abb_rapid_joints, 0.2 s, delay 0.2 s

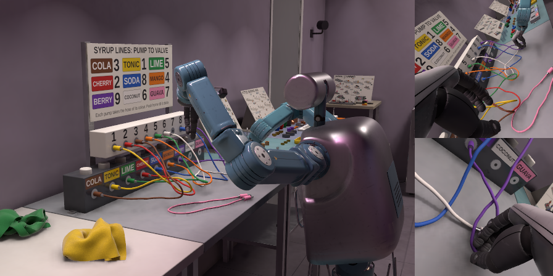R joints 134 48 -119 129 63 -85 108, 520 -237 20, 1 -4 -100, 90 -44 2, 6, tips 15 37 125, 24 59 126, 6 57 126. L joints 147 81 -81 95 130 -94 -21, 423 369 288, 9 -17 -98, -58 79 -19, 25, tips 15 -27 124, 24 -67 126, 6 -67 125. Torso joints 151. Base. Camera -231 1576 520, 44 -88 -18, -89 -45 0
T_ROB_R: MoveAbsJ [134.3,48.3,-118.5,129.5,62.7,-85.1,108.2], vmax, fine, tool0;
T_ROB_R: g_MoveTo 6.1;
T_ROB_R: Set_thumb [15.2,36.8,124.6];
T_ROB_R: Set_index [23.7,58.7,125.8];
T_ROB_R: Set_middle [6.4,57.0,125.8];
T_ROB_L: MoveAbsJ [146.6,80.7,-81.2,94.8,129.5,-94.4,-20.7], vmax, fine, tool0;
T_ROB_L: g_MoveTo 25.1;
T_ROB_L: Set_thumb [15.1,-26.6,124.5];
T_ROB_L: Set_index [23.5,-66.7,125.6];
T_ROB_L: Set_middle [6.2,-66.7,125.3];
Set_torso [151.1];
Set_base [0.0,0.0,0.0];

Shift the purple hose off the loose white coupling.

T_ROB_R: MoveAbsJ [134.1,48.2,-118.7,129.5,63.0,-85.0,108.1], vmax, fine, tool0;
T_ROB_R: g_MoveTo 0.0;
T_ROB_R: Set_thumb [15.3,45.1,124.5];
T_ROB_R: Set_index [23.6,61.4,125.4];
T_ROB_R: Set_middle [6.8,47.4,125.4];
T_ROB_L: MoveAbsJ [146.6,80.7,-81.2,94.7,129.5,-94.5,-20.7], vmax, fine, tool0;
T_ROB_L: g_MoveTo 24.8;
T_ROB_L: Set_thumb [15.2,-26.1,124.7];
T_ROB_L: Set_index [23.5,-66.7,125.7];
T_ROB_L: Set_middle [6.2,-66.2,125.5];
